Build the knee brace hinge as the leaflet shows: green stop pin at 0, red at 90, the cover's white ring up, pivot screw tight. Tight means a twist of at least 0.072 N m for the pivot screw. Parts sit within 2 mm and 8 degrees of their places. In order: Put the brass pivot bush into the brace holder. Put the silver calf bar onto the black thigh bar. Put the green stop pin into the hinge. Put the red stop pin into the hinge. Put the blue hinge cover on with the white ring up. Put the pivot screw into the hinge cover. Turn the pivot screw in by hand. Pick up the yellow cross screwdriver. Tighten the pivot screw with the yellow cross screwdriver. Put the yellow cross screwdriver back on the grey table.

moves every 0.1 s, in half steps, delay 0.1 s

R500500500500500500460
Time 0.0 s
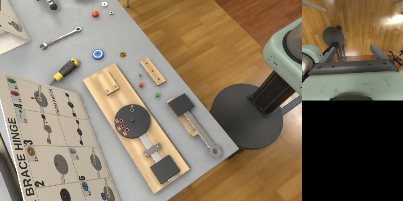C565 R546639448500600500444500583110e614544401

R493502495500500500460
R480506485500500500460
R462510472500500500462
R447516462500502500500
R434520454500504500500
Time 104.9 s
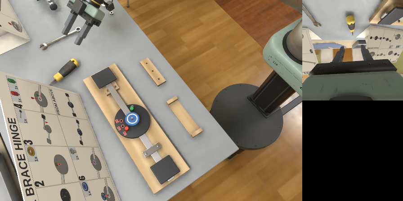C565 R433666386446558439575500434052e545601397

hold
hold
hold
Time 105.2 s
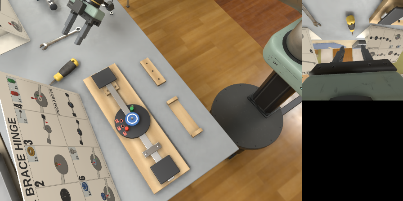C565 R432666386446558439575500434052e545601397

hold
hold
hold
hold
hold
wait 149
done
